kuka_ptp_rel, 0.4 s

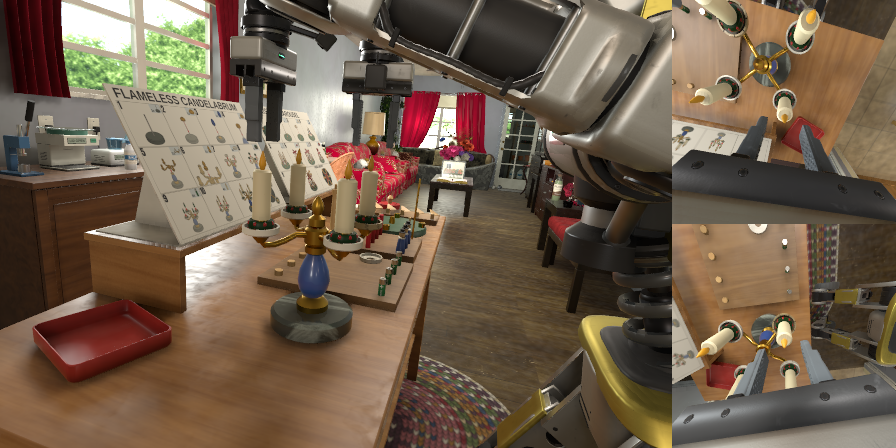R joints 148 22 -126 104 -40 76 138, 372 -89 324, 0 0 -100, -99 -15 0, 46. L joints 110 13 -88 66 -74 104 -121, 499 52 324, 0 0 -100, -5 100 0, 46. Torso joints 381. Base. Camera 185 566 340, 34 -91 -24, -93 -36 7

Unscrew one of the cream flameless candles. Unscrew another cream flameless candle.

R: PTP_REL {A1 -3.45, A2 -0.64, A3 -2.64, A4 5.14, A5 -4.10, A6 -7.79, A7 2.85}
L: PTP_REL {A1 -4.55, A2 2.17, A3 -1.68, A4 5.52, A5 -2.70, A6 -4.84, A7 2.15}
